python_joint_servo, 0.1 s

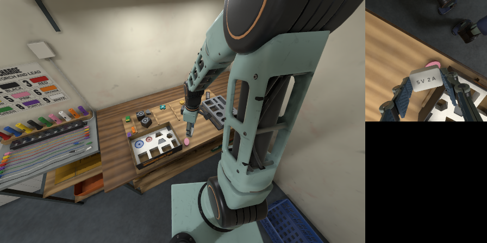R joints -6 16 4 129 -2 35 -57, 388 58 156, 0 -1 -100, -93 37 -1, 55. Torso joints 393. Base. Camera -4 130 724, 62 -4 -78, -7 -100 0
arm.servo_j([-0.105, 0.286, 0.065, 2.250, -0.042, 0.603, -0.986])
arm.gripper.move(0.055)
torso.move(0.393)
base.move(0.000, 0.000, 0.000)

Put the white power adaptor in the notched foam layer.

arm.servo_j([-0.200, 0.279, 0.051, 2.260, -0.030, 0.600, -0.761])
arm.gripper.move(0.047)
